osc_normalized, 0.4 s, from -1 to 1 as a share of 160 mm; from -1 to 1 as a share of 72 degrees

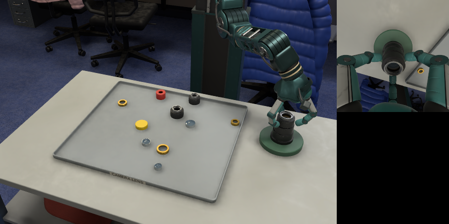R 462 337 85, 0 0 -100, -11 -99 0, 58, tips 0 -35 143, 33 19 142, -33 19 142. Base. Camera 1368 308 755, -75 -28 -60, -34 94 -1

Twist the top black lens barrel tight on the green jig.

[0.010, -0.002, -0.003, 0.001, 0.000, 0.710, 0.35, 0.000, 0.026, -0.031, -0.034, -0.018, -0.040, 0.035, -0.020, -0.039, 0.000, 0.000, 0.000]
